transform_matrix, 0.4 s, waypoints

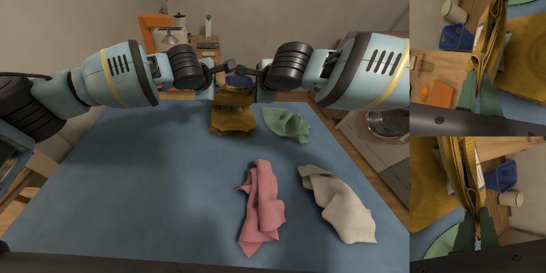R 683 -149 962, 74 2 -67, 67 2 74, 8. L 680 -17 967, 70 -40 -60, -66 -2 -75, 8. Base. Head 3 48. Camera 219 4 1223, 67 3 -74, 5 -100 0
right matrix: -0.031 0.667 0.744 0.683 1.000 0.020 0.024 -0.149 0.001 0.745 -0.668 0.962; gripper: 0.008
left matrix: -0.284 -0.661 0.695 0.680 -0.917 -0.024 -0.397 -0.017 0.279 -0.750 -0.599 0.967; gripper: 0.008
base: 0.000 0.000 0.000
head: 0.052 0.838

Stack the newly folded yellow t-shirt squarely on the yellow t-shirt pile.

right matrix: -0.024 0.654 0.756 0.653 1.000 0.015 0.018 -0.150 0.001 0.756 -0.655 0.919; gripper: 0.005
left matrix: -0.289 -0.652 0.701 0.650 -0.917 -0.021 -0.397 -0.017 0.274 -0.758 -0.592 0.923; gripper: 0.007
